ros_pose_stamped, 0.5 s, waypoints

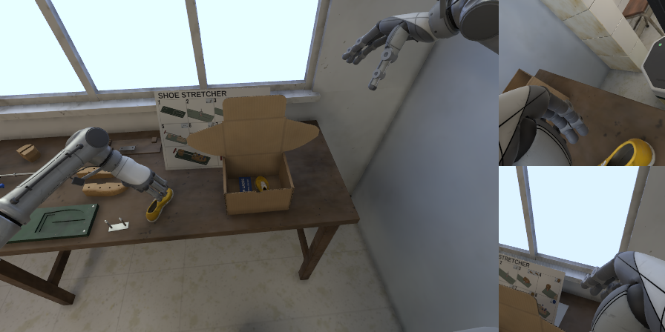R 630 -320 482, 0 50 -87, 100 0 0, 104, tips 9 -10 133, 25 112 135, 6 113 135, -11 113 131. L 626 256 97, 18 -8 -98, 41 91 0, 57, tips 13 -14 134, 25 -88 135, 7 -87 136, -11 -89 131. Base. Head -7 49. Camera 134 -10 755, 65 -8 -75, -12 -99 0
right_pose: {position: {x: 0.6301, y: -0.3197, z: 0.4821}, orientation: {x: -0.684, y: -0.682, z: -0.183, w: 0.183}}
right_gripper: {position: 0.1037}
right_thumb: {thumb_x: 0.0087, thumb_y: -0.0101, thumb_z: 0.1330}
right_index: {index_x: 0.0249, index_y: 0.1124, index_z: 0.1349}
right_middle: {middle_x: 0.0065, middle_y: 0.1128, middle_z: 0.1353}
right_ring: {ring_x: -0.0114, ring_y: 0.1132, ring_z: 0.1313}
left_pose: {position: {x: 0.6256, y: 0.2557, z: 0.0966}, orientation: {x: 0.210, y: 0.973, z: -0.022, w: 0.097}}
left_gripper: {position: 0.0572}
left_thumb: {thumb_x: 0.0126, thumb_y: -0.0141, thumb_z: 0.1339}
left_index: {index_x: 0.0251, index_y: -0.0878, index_z: 0.1352}
left_middle: {middle_x: 0.0068, middle_y: -0.0874, middle_z: 0.1356}
left_ring: {ring_x: -0.0111, ring_y: -0.0886, ring_z: 0.1309}
base: {forward: 0.0000, left: 0.0000, turn_left: 0.000}
head: {pan: -0.118, tilt: 0.850}

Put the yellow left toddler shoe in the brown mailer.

right_pose: {position: {x: 0.6303, y: -0.3197, z: 0.4821}, orientation: {x: -0.684, y: -0.682, z: -0.183, w: 0.183}}
right_thumb: {thumb_x: 0.0088, thumb_y: -0.0099, thumb_z: 0.1331}
right_index: {index_x: 0.0249, index_y: 0.1122, index_z: 0.1349}
right_middle: {middle_x: 0.0065, middle_y: 0.1127, middle_z: 0.1354}
right_ring: {ring_x: -0.0114, ring_y: 0.1130, ring_z: 0.1314}
left_pose: {position: {x: 0.6278, y: 0.2537, z: 0.0274}, orientation: {x: 0.199, y: 0.975, z: -0.019, w: 0.093}}
left_gripper: {position: 0.0571}
left_thumb: {thumb_x: 0.0127, thumb_y: -0.0139, thumb_z: 0.1339}
left_index: {index_x: 0.0252, index_y: -0.0879, index_z: 0.1352}
left_ring: {ring_x: -0.0111, ring_y: -0.0887, ring_z: 0.1309}
base: {forward: 0.0000, left: -0.0002, turn_left: 0.000}
